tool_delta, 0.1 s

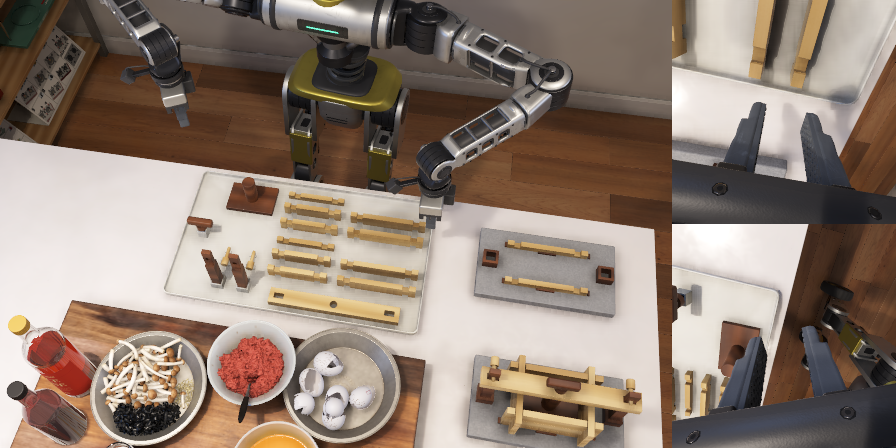R -396 1209 1010, 0 100 0, -27 0 96, 32. L 158 1342 809, 4 100 -1, 20 0 98, 31. Base. Camera 1432, -4 86 51, 100 4 0

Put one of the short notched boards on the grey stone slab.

R500500500 L557502498500502500500 B500500500
